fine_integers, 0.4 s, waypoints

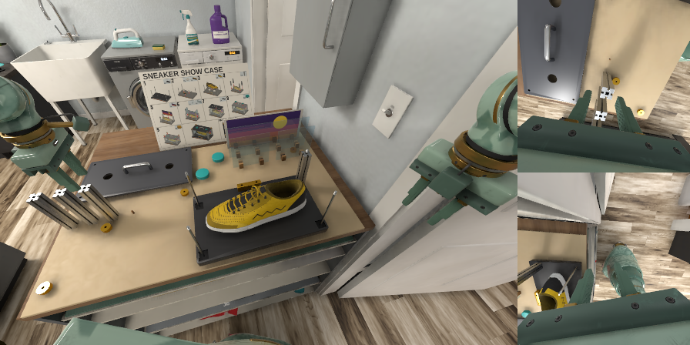R 377 -260 1098, 0 0 -100, -76 -65 0, 38. L 383 506 1044, 0 0 -100, -92 -40 0, 44. Base. Head 9 47. Camera 131 12 1414, 67 10 -73, 15 -99 0
37669,-25971,109804,-28493,13169,18,3784,38286,50641,104424,26280,-17145,-28,4355,0,0,0,1498,8219

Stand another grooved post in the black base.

37678,-25989,109797,-28492,13170,18,3784,37634,50195,97011,26207,-17265,-31,4355,-2,16,2,1496,8219
